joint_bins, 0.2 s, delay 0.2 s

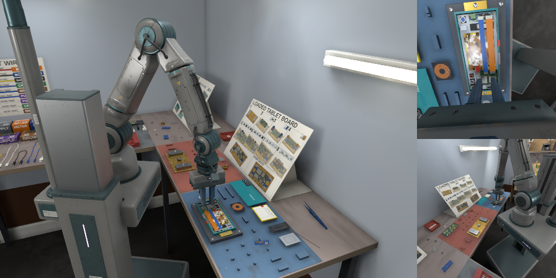R joints 91 24 -14 133 14 24 -145, -27 -351 42, -1 0 -100, -47 88 0, 18. Torso joints 490. Base. Camera -816 -456 636, 90 12 -41, 12 -99 0

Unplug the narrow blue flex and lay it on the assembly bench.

131 131 130 127 129 125 126 41 128 128 128 128
